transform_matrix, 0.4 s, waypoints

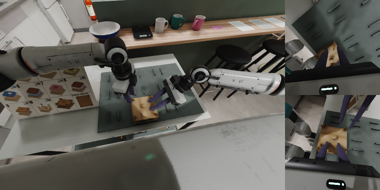R 355 -103 75, 0 66 -75, 100 1 0, 38. L 400 0 110, 0 -6 -100, 91 -41 3, 38. Base. Head -10 57. Camera 137 -13 531, 53 -10 -84, -18 -98 0
right matrix: -0.008 1.000 -0.005 0.355 0.754 0.009 0.657 -0.103 0.657 0.001 -0.754 0.075; gripper: 0.038
left matrix: 0.406 0.914 0.002 0.400 0.912 -0.405 -0.059 0.000 -0.053 0.025 -0.998 0.110; gripper: 0.038
base: 0.000 0.000 0.000
head: -0.183 1.001

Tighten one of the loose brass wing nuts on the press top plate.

right matrix: -0.002 1.000 -0.009 0.353 0.765 0.008 0.644 -0.104 0.644 -0.006 -0.765 0.063
left matrix: 0.167 0.986 -0.001 0.408 0.986 -0.167 -0.004 -0.007 -0.004 -0.001 -1.000 0.101
head: -0.181 1.000
